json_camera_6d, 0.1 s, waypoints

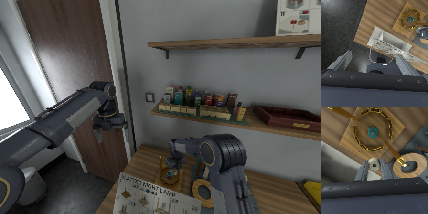R 92 412 684, 0 91 41, 92 -17 37, 29. L -210 144 484, 0 91 41, 100 -2 5, 110. Base. Camera 1591, 0 -91 -41
{"right": {"position": [0.092, 0.412, 0.684], "rotation": [-0.402, -0.373, 0.836, 0.916, -0.168, 0.365], "gripper": 0.029}, "left": {"position": [-0.210, 0.144, 0.484], "rotation": [-0.051, -0.411, 0.910, 0.999, -0.020, 0.047], "gripper": 0.110}, "base": [0.000, 0.000, 0.000]}

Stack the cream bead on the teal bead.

{"right": {"position": [0.072, 0.405, 0.725], "rotation": [-0.414, -0.375, 0.830, 0.910, -0.169, 0.378], "gripper": 0.020}, "left": {"position": [-0.210, 0.144, 0.484], "rotation": [-0.051, -0.411, 0.910, 0.999, -0.021, 0.047], "gripper": 0.110}, "base": [0.001, 0.000, 0.001]}
